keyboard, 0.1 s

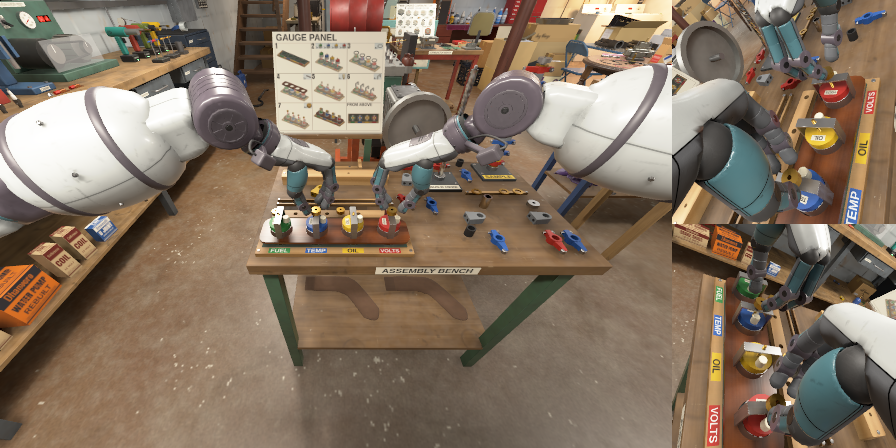R 128 331 424, -5 100 3, -88 -6 46, 18, tips 21 38 153, 34 77 155, 9 78 155. L -47 333 424, 3 100 3, -77 5 -63, 20, tips 21 -38 153, 33 -77 155, 9 -78 155. Base. Head 0 43. Camera 448, 0 68 73, 100 0 0

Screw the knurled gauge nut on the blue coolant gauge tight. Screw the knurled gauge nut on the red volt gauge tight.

R> w1 q8 x1 L> r1 q8 x1
